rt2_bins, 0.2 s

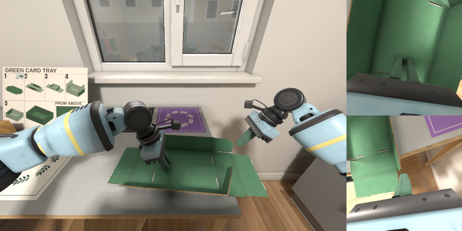R 626 -258 821, 4 49 -87, 100 -9 0, 0. L 548 23 797, -1 -35 -94, -100 6 -1, 14. Base. Head 0 31. Camera 248 0 1175, 85 0 -52, 0 -100 0

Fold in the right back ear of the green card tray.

0 141 138 127 128 128 128 255 128 128 128 128 128 128 224 128 128 128 128 128
